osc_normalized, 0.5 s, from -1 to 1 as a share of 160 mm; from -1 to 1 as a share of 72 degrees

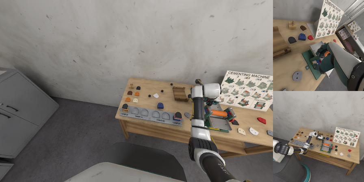R 540 -409 162, 1 -1 -100, 52 -85 1, 32, tips 15 21 124, 23 70 125, 6 66 123, -10 40 66, -21 39 60. Base. Camera 69 14 727, 65 13 -75, 19 -98 0

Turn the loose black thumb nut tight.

[-0.121, -0.158, -0.008, 0.000, 0.000, 0.000, 0.20, 0.000, 0.000, 0.000, 0.000, 0.000, 0.000, -0.002, 0.026, 0.009, 0.000, 0.000, 0.000, 0.000, 0.000, 0.000, 0.003, 0.000, 0.000]
